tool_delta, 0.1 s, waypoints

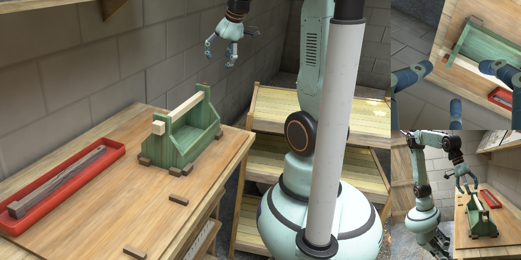R 107 334 1142, -17 95 25, -54 12 -83, 69, tips 0 -43 147, 37 21 146, -37 21 147. Base. Camera 676, 2 48 87, 100 -4 0

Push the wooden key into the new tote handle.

R500501496503499500499t500501500i500499500m500500500 B500500500
